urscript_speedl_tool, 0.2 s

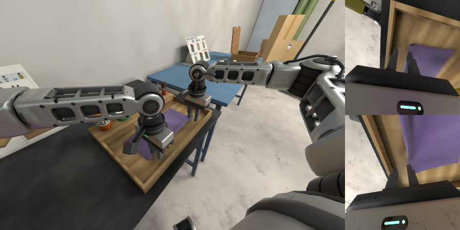R 94 342 408, 0 100 0, -78 0 62, 24. L -53 342 221, 0 100 0, -78 0 63, 24. Base. Head -24 39. Camera 399, 0 63 78, 100 0 0

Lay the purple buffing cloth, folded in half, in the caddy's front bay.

speedl(in_tool([0.001, -0.001, -0.004, 0.00, 0.00, 0.00]), a=5) # right
rq_move(198) # right
speedl(in_tool([0.002, -0.002, -0.003, 0.00, 0.00, 0.00]), a=5) # left
rq_move(199) # left
set_base([0.000, 0.000, 0.00])
set_head([0.00, 0.00])
